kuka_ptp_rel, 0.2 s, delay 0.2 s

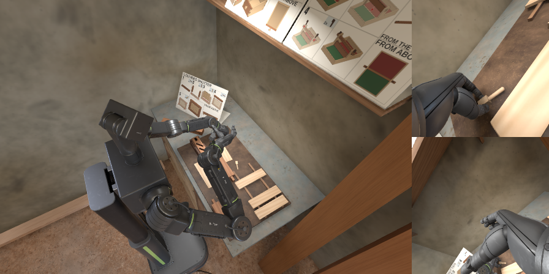R joints 50 28 -51 139 15 -74 146, 458 41 510, 32 94 -7, 91 -33 -26, 81, tips 13 -10 103, 18 89 104, 3 90 105, -11 90 102, -24 88 86. L joints 40 21 -23 32 58 -38 -40, 629 312 31, 0 0 -100, -95 32 0, 3, tips 12 -28 104, 13 -50 106, 6 -37 55, -8 -33 50, -18 -33 45. Torso joints 878. Base. Camera 114 -533 1278, 25 57 -78, 88 -46 -5

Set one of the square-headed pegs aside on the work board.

R: PTP_REL {A1 -0.02, A2 0.03, A3 0.01, A4 0.07, A5 -0.01, A6 -0.03, A7 0.01}
L: PTP_REL {A1 -3.22, A2 3.73, A3 -0.43, A4 11.94, A5 -4.17, A6 -4.79, A7 9.65}
L: GRIP(0.0)
